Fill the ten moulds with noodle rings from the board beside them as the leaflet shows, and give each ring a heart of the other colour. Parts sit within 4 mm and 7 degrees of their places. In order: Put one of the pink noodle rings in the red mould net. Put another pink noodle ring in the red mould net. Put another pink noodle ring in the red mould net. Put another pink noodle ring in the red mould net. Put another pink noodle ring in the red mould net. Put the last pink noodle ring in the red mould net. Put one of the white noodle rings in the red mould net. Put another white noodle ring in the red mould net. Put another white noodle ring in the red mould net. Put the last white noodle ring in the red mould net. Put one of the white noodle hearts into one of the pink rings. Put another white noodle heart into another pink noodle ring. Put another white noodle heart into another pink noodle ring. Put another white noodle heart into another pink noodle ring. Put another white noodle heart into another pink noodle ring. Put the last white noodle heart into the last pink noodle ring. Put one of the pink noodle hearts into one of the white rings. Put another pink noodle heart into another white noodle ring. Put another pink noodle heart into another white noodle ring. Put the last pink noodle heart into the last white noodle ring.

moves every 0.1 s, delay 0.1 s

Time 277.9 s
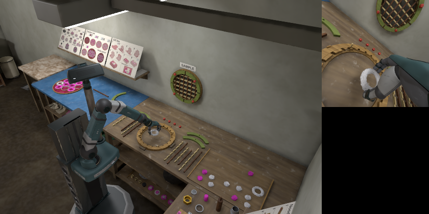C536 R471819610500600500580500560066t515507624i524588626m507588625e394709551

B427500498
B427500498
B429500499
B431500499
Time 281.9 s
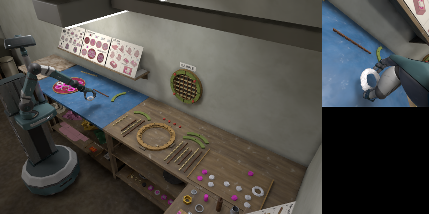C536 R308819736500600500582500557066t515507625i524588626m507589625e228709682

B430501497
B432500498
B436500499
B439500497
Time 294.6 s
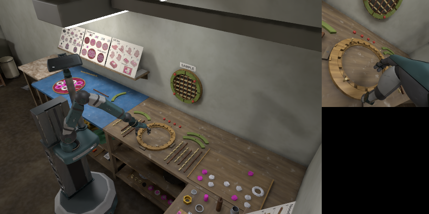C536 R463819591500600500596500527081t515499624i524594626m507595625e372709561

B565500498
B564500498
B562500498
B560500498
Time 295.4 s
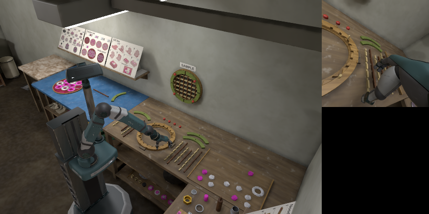C536 R503819557500600500596500526081t515499624i524594626m507595625e411709528

B546500499
B542500499
B539500499
B536500499
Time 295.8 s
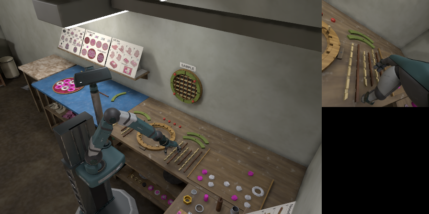C536 R516819546500600500597500526081t515499624i524594626m507595625e426709515

B533500499
B530500499
B526500499
B523500499
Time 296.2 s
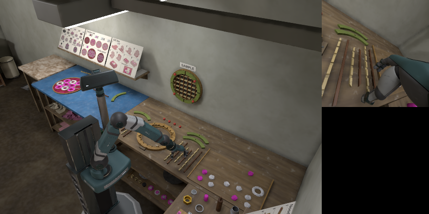C536 R528819535500600500597500526081t515499624i524594626m507595625e436709507

B519500500
B515500500
B511500500
B508500500
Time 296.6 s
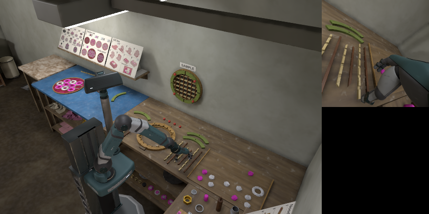C536 R533819531500600500597500526081t515499624i524594626m507595625e441709502

B504500500
hold
hold
hold
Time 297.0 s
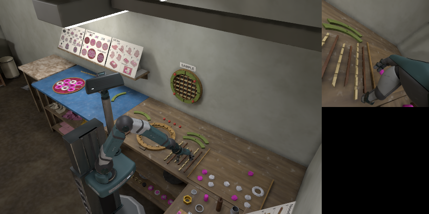C536 R534819530500600500597500526081t515499624i524594626m507595625e442709501

B500500509
B500500523
R500500501 B500500540
R500500501 B500500553
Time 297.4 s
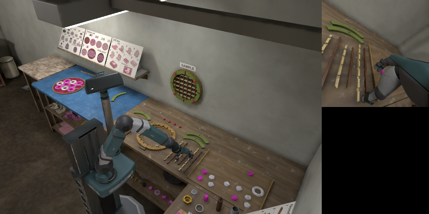C536 R532819536500600500595500530081t515499624i524594626m507595625e441709505

R499500501 B500500563
B500500568
B500500569
B500500564
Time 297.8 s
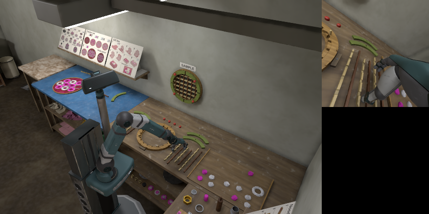C536 R521819566500600500587500550081t515499624i524594626m507595625e440709514

B500500556
B500500544
B500500530
R501500499 B501500513
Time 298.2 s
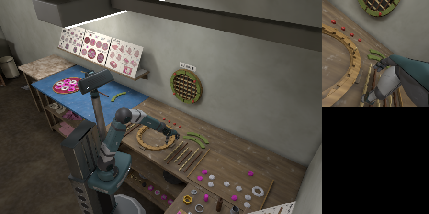C536 R512819582500600500580500561081t515499624i524594626m507595625e437709521

B507500502
B518500498
B533500499
B545500499
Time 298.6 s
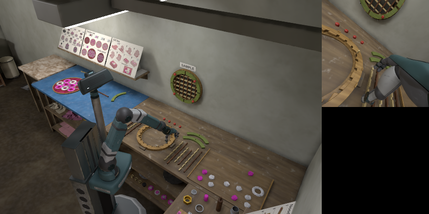C536 R516819582500600500579500562081t515499624i524594626m507595625e445709519

R501500499 B554500499
B559500499
B561500499
B558500499
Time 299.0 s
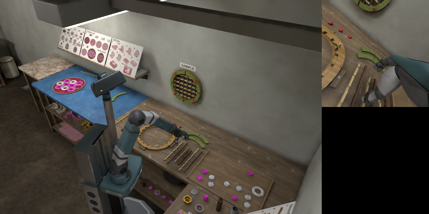C536 R539819574500600500579500561081t515499624i524594626m507595625e468709511

B551500500
B542500500
B530500500
B516500500
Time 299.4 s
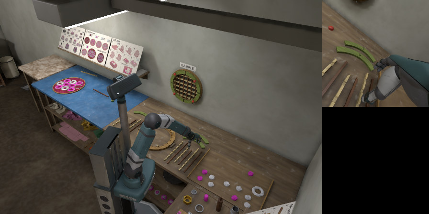C536 R560819567499600500579500561081t515499624i524594626m507595625e486709505

hold
hold
hold
hold
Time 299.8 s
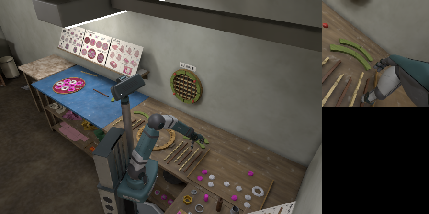C536 R561819567500600500579500561081t515499624i524594626m507595625e487709505

hold
R500500499
R504500496500501500500
R508500492500502500500
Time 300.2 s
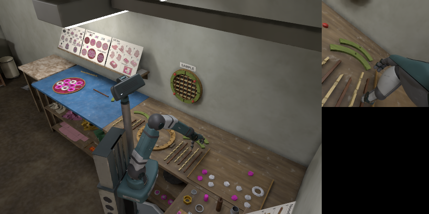C536 R561819566500600500579500561081t515499624i524594626m507595625e487709505

R515501486500504500500
R522501479500506500500
R529502471500508500500
R534502466500509499500
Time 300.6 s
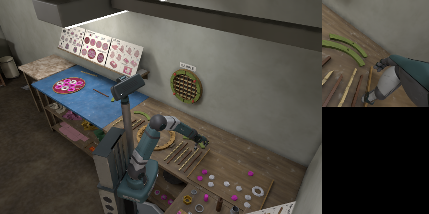C536 R572820556500600500585500552081t515499624i524594626m507595625e491710503

R538502463499509499500
R539502462499508499500
R539502462499508499500
R538502462499508499500
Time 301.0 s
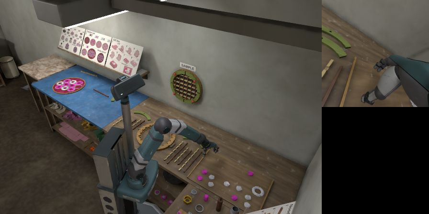C536 R589820542500600499591500541081t515499624i524594626m507595625e498714500

R538502461499508499500
R538502461499507499500
R538502461499507499500
R539502462499507499500
